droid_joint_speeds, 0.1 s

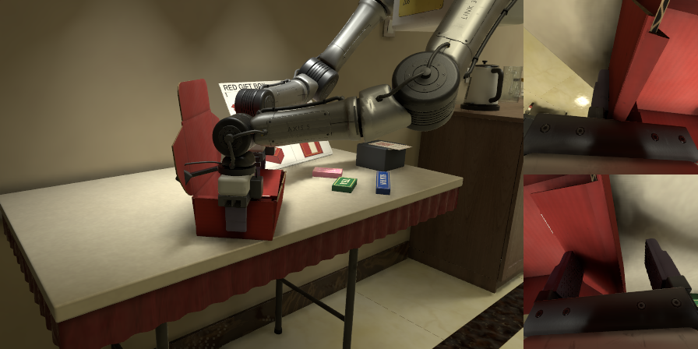R joints 36 0 -59 66 31 -87 68, 489 38 63, 0 1 -100, -28 -96 -1, 78. L joints 33 22 -42 63 38 -80 7, 552 252 32, 0 0 -100, -28 -96 0, 9. Torso joints 474. Base. Camera 621 1006 338, -15 -95 -27, -99 15 1

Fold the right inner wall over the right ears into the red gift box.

[0.00, 0.00, 0.00, 0.00, 0.00, 0.00, 0.00, 0.17, 0.00, 0.00, 0.00, 0.00, 0.00, 0.00, 0.00, 1.00, 0.000, 0.000, 0.000, 0.00]
